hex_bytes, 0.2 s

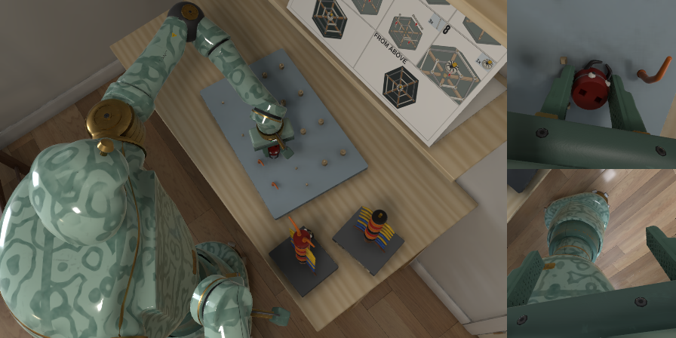R -125 894 71, 0 100 0, 10 0 -99, 110. L -72 1154 543, 0 100 -1, -96 0 -28, 36. Base. Camera 1187, -10 92 39, 99 11 0

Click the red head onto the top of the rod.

80080080080080080000080C805774800800800C32800800800
